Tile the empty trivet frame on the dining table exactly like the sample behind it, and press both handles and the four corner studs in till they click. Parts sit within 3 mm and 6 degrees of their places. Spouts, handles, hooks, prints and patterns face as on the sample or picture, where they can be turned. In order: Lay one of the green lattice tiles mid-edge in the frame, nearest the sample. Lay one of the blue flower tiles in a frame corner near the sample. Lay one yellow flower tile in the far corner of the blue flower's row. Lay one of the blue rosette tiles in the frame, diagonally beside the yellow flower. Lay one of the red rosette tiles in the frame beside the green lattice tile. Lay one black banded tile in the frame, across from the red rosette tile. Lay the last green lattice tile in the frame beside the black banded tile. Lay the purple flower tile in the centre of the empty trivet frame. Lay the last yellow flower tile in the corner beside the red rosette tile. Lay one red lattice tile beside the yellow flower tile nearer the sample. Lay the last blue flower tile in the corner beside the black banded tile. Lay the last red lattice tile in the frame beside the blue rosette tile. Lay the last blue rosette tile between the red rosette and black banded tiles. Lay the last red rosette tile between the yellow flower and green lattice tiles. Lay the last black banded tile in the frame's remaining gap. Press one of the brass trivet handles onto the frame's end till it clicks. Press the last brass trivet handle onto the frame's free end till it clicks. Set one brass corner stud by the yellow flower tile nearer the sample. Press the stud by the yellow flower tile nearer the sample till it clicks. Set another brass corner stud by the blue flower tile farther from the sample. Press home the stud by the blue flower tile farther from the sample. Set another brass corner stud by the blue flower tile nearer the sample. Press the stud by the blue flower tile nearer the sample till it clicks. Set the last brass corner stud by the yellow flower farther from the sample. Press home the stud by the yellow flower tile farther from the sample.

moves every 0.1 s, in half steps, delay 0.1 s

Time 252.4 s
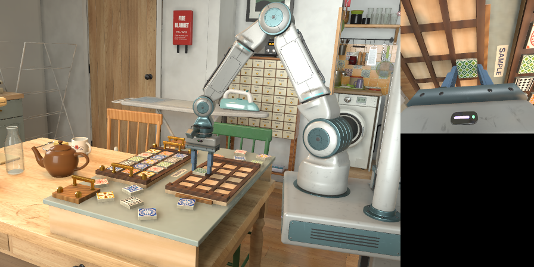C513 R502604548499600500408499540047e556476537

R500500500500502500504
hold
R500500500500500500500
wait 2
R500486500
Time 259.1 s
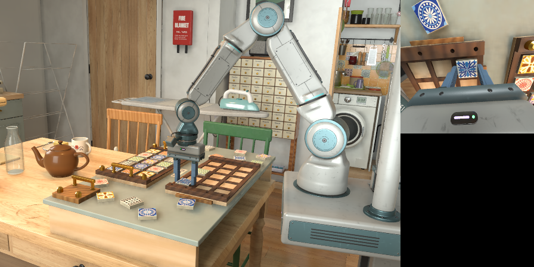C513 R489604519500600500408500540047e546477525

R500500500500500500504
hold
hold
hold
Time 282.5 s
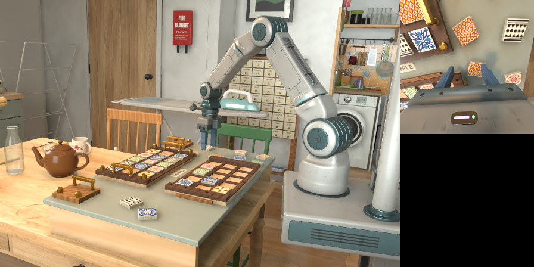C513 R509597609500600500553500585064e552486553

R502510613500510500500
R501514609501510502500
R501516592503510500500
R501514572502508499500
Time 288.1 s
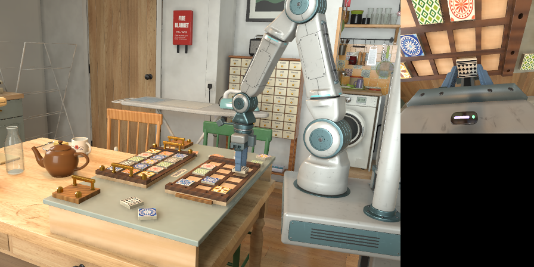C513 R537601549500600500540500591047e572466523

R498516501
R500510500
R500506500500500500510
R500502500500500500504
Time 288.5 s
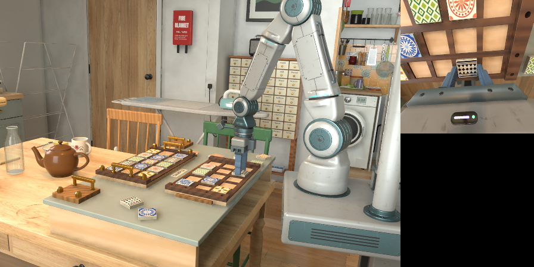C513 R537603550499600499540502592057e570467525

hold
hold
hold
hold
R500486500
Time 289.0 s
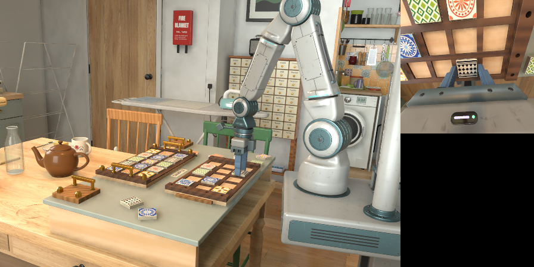C513 R537603550499600499540502592051e570467525

R502474503
R511474522
R523482545
R534488569
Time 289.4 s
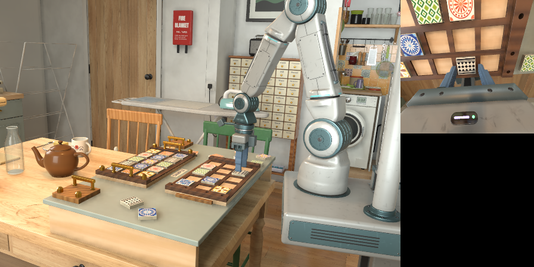C513 R538599553499600499540501592051e574465524

R541492582502502499508
R545498587500502497500
R545502587
R545506587
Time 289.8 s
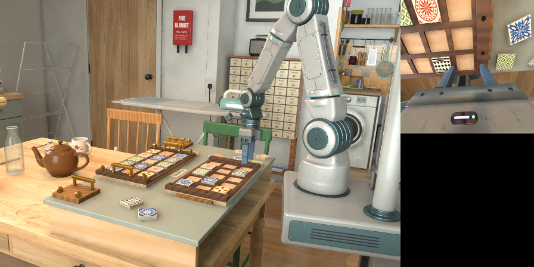C513 R547598570500600499541501591059e575467531

R545508584502500499500
R537510570e505516546
R527512552502502499500e503514538
R517512532e499512526
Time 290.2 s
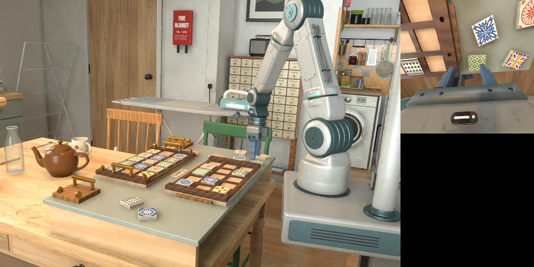C513 R555600586500600499541501591059e576470540

R508512517502500499500e495508516
R502508503e496504508
Re500500503
hold
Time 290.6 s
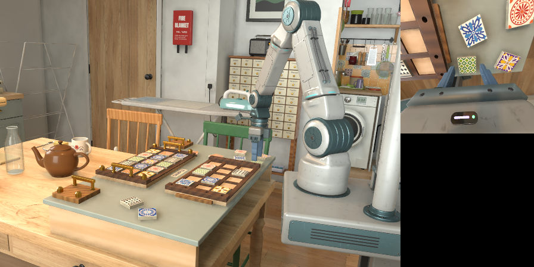C513 R557602589501600499541500591059e575471542

R500500500
hold
hold
R500514500
R500526500
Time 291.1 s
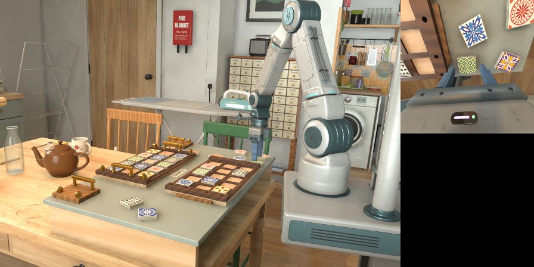C513 R557603589501600500541500591059e575471543

R500528500
R500520500
hold
hold
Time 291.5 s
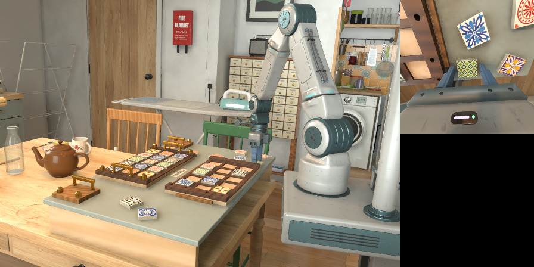C513 R557607589501600500541500591059e574473547

R501500502
R501500502502500499479
hold
hold
hold
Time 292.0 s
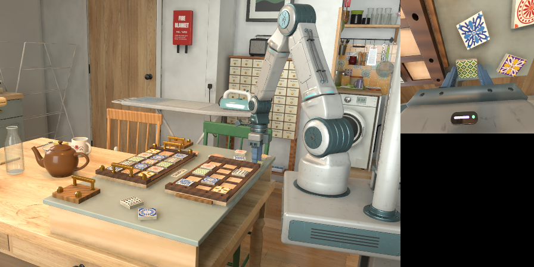C513 R557607589501600500541499591047e573473546

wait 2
R499486498
R498472497
R491460482
R480458460
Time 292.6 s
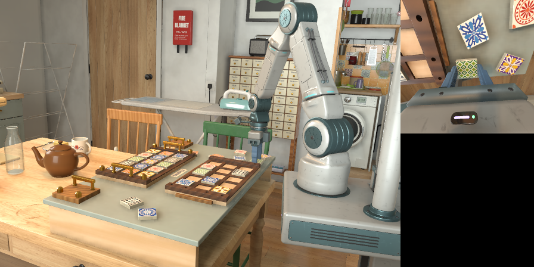C513 R557603589501600500541499591047e575471542

R467468432
R458484414
R452494406
R451496404
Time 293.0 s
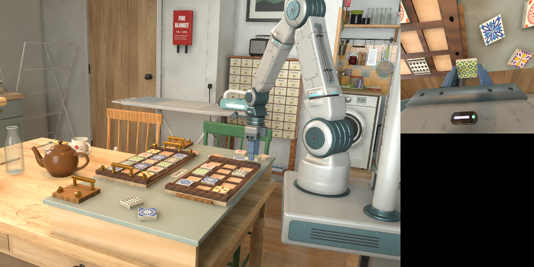C513 R549598574502600501541499591047e575467530

R452494401
R452496401
R453500403498498501500
R454504407
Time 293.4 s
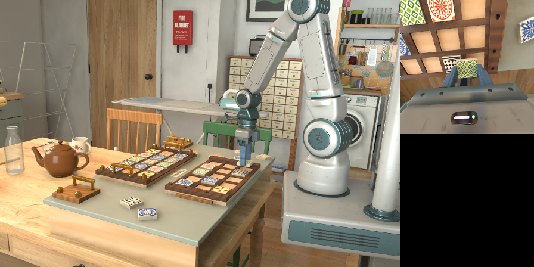C513 R539597553502600501541499591047e575465521

R460506420
R469508438
R480508460
R489508478
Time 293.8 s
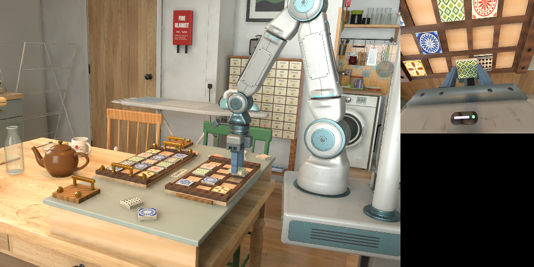C513 R531599537501600500540499592047e572465517

R496504491
hold
hold
hold
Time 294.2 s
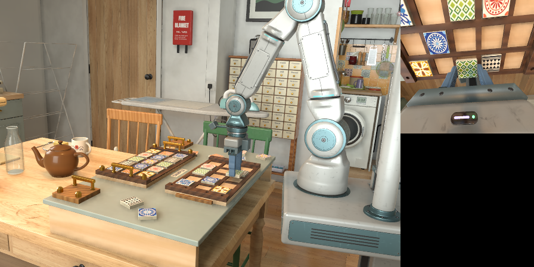C513 R530599535501600500540500592047e571465517

hold
R498512501
R500522500498500501507
R500524500
R500516500
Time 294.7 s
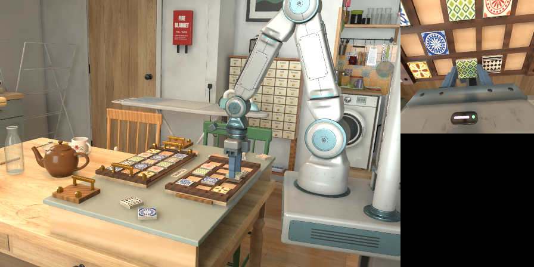C513 R530602535501600499540501591047e568466520

R500510500
R500504500500500500510
R500502500500500500504
hold
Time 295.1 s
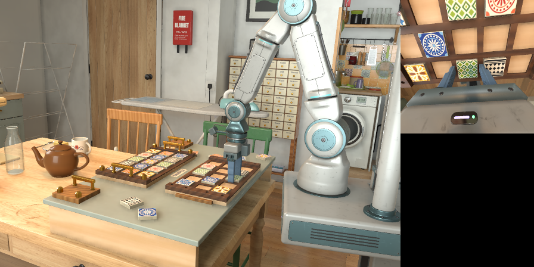C513 R530604535500600499540501591053e566467520

hold
hold
hold
R500486500
R504474505
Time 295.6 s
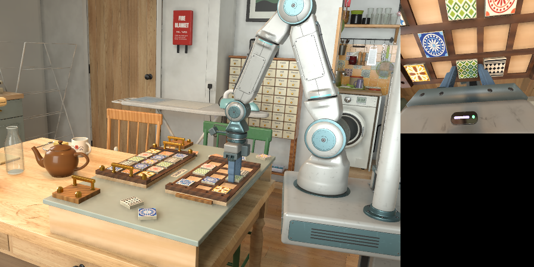C513 R530603535500600499540501592051e567467520

R514472525501504502500
R525478551500510500500
R537484577500512500500
R544488592500512500513
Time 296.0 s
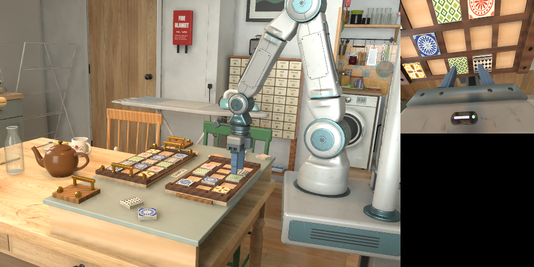C513 R535598545500600499545501589051e574465520

R548490599500514500500
R550492600502514499500
R550496600502514499500
R548498599502512499500
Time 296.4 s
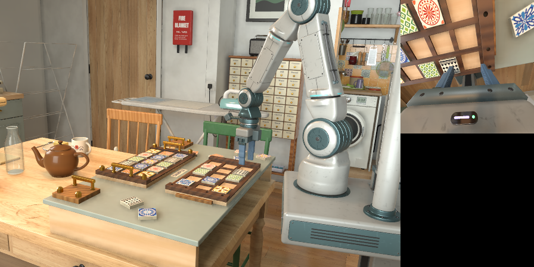C513 R545597566500600499554500584064e576466527

R547502600502514499500
R547504600503514500500
R548506599500514500500
R550506600500512500500
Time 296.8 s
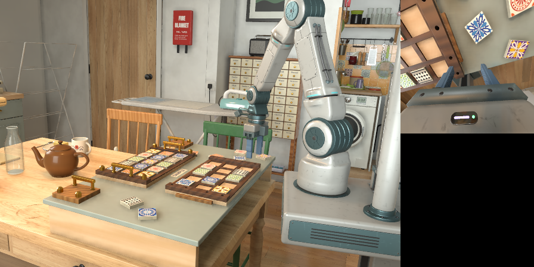C513 R555597587500600500562500578064e576469538

R550510600502512499500
R546514595503514500500
R540514580503514500500
R531514562500510500500
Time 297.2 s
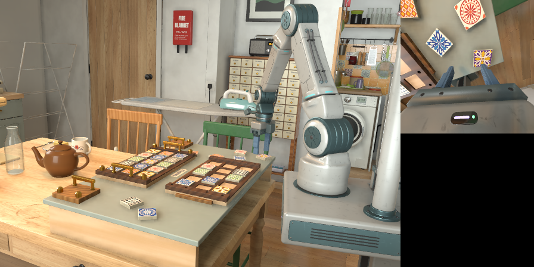C513 R565600607500600500569500572064e576475550

R520510540500508500500
R510508523
R504504509
hold
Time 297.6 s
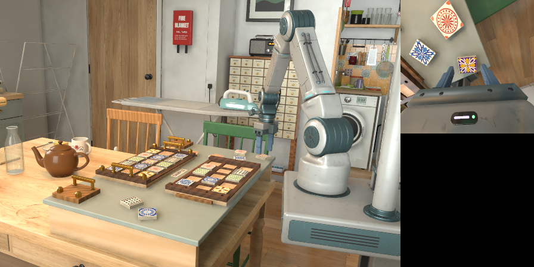C513 R568602613500600500572500570064e576477555

hold
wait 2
R499514498
R499528498
R500528500
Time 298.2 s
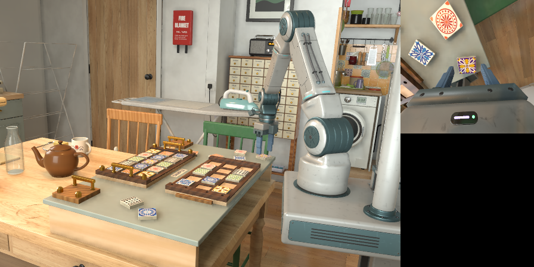C513 R568604613500600500572500570064e576478557

R500518500
R500510500
hold
hold
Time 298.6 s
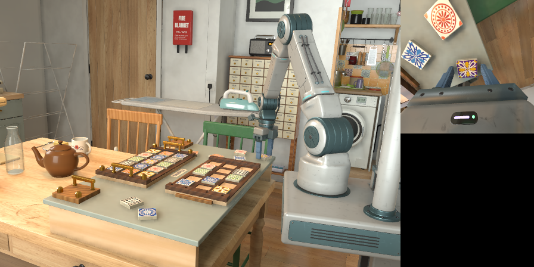C513 R568607613500600500572500570064e575480559

R500498500500500500474
hold
hold
hold
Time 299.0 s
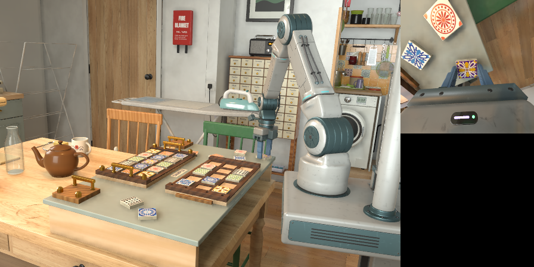C513 R568607613500600500572500570047e575480558

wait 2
R500486500
R496474495
R483470478502496499500
R465474453500492500500
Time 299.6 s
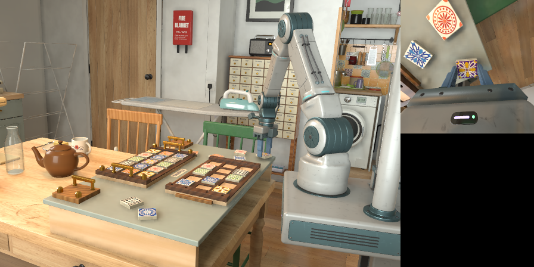C513 R568604612500600500572500570047e575477555

R449478431500488500500
R439480415500486500500
R435482409500486500500
R435486409500488500500
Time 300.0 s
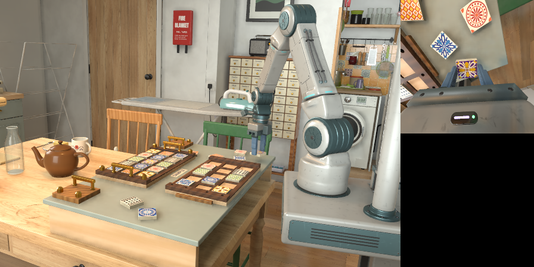C513 R556599597500600501565499576047e573471542

R433490410498488501500
R433492410498486501500
R433492410500486500500
R434494407500486500500
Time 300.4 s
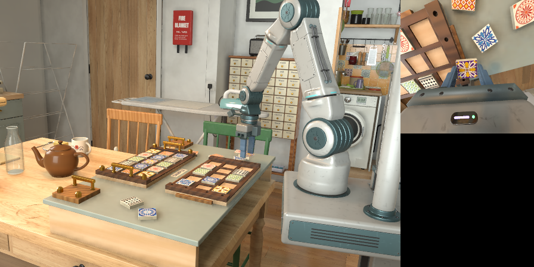C513 R542597578500600501557499582047e571468531

R434498407498486501500
R433502410498488501500
R433504410500488500500
R434504412500486500500
